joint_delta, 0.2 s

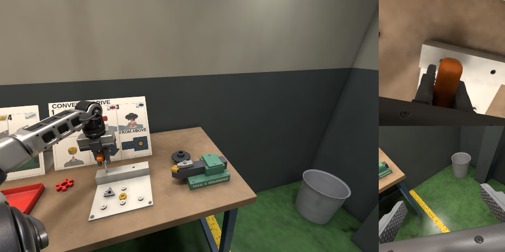R joints 124 127 -36 138 -43 93 8, 165 -330 426, 85 23 -47, 32 -94 12, 110. L joints -17 76 27 80 -105 96 37, 319 611 98, 0 0 -100, 80 -60 0, 19. Torso joints 451. Base. Head 36 26. Camera 114 55 495, 72 53 -44, 59 -81 0

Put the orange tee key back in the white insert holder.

R499499501500500500501500 L501500496499500497499490 B500500500
